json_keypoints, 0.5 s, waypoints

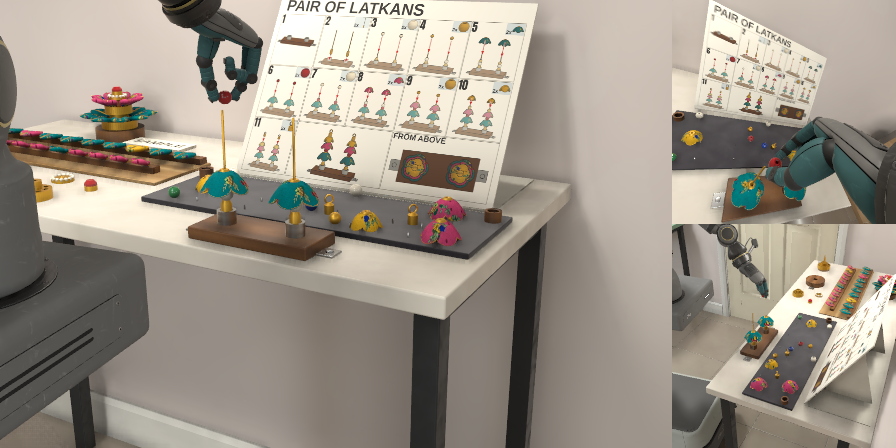R 461 -30 180, 19 24 -95, 74 -68 -2, 6, tips 14 24 105, 13 50 105, 6 36 58. Camera -422 -512 344, 88 35 -31, 36 -93 0
{"arm": {"points": [438.1, -59.1, 294.3, 451.9, -20.9, 180.6, 471.1, -38.6, 180.0], "thumb": [13.5, 24.5, 104.6], "index": [13.3, 49.8, 105.3], "middle": [5.6, 36.5, 57.6]}}

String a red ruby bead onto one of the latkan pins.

{"arm": {"points": [443.2, -50.4, 285.2, 459.2, -14.3, 171.5, 473.9, -27.9, 171.0], "thumb": [13.8, 29.0, 103.5], "index": [13.4, 45.3, 104.8], "middle": [5.5, 36.4, 57.4]}}
